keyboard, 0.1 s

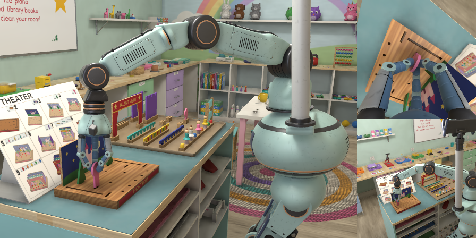R -227 392 966, 1 99 -16, -94 6 33, 2, tips 0 -13 147, 6 3 145, -6 3 146. Base. Camera 476, 1 25 97, 100 -2 0

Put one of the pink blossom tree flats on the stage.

> d1 f2 x2
